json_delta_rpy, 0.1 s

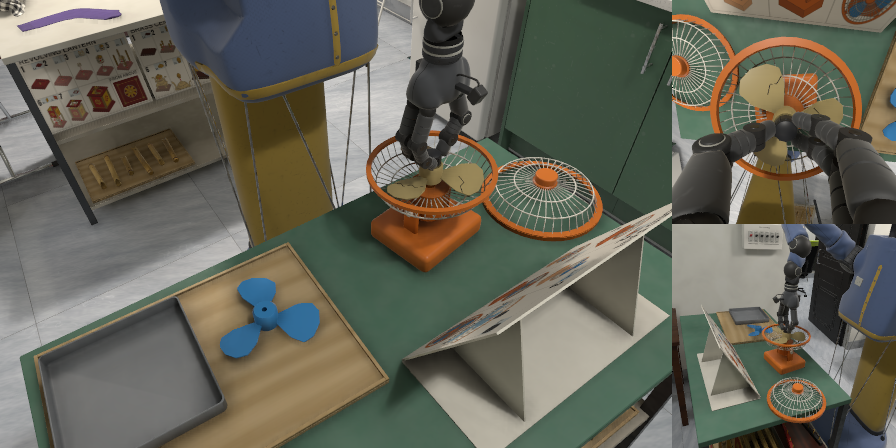R 573 19 204, 1 1 -100, 10 -99 -1, 19, tips 0 -21 175, 15 19 177, -15 21 177. Camera 1140 -468 755, -64 32 -70, 50 87 -5

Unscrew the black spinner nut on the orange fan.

{"arm": {"position": {"x": -0.4, "y": 0.0, "z": 0.8}, "rotation": {"roll": -0.4, "pitch": -0.1, "yaw": 10.4}, "grip": 0.03}}
